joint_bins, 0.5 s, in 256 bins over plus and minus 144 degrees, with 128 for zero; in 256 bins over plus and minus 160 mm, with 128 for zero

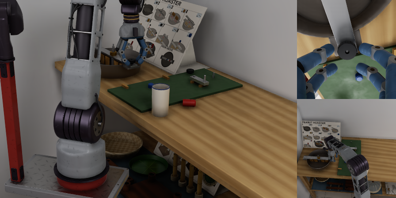R joints 2 10 103 -3 69 54, 783 -27 87, -4 -4 -100, 58 -81 2, 38, tips 19 -26 147, 18 28 147, -18 24 146, -18 -24 146. Torso joints 173. Camera -901 -531 656, 89 23 -38, 26 -97 2

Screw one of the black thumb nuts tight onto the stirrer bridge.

128 128 128 127 124 74 75 128 128 128 128 128 128 128 129 129 128 127 128 128
